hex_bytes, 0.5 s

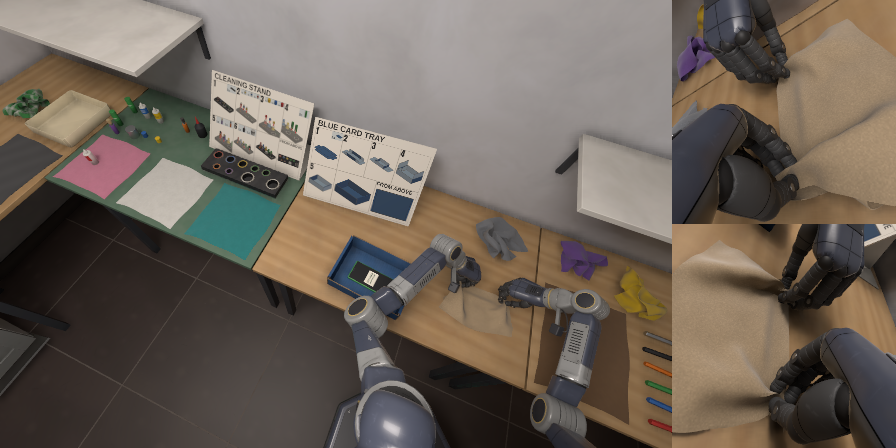R 609 989 296, -2 100 2, -76 -3 65, 1, tips 16 42 122, 21 59 125, 4 56 124, -12 56 121, -28 58 109. L 465 989 358, 2 100 -1, -99 2 11, 4, tips 15 -41 122, 21 -59 125, 5 -59 125, -12 -57 122, -28 -59 109. Base. Camera 1004, 4 86 50, 100 -5 0

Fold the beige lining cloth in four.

7FB7977FD7EE8037FD8877F873280C8008838047FE8A08088008577FF7FC8458017EC86F7FC8148007FF8E57F48E48088007857FF7F77A47FC80076F80880177C801800800800
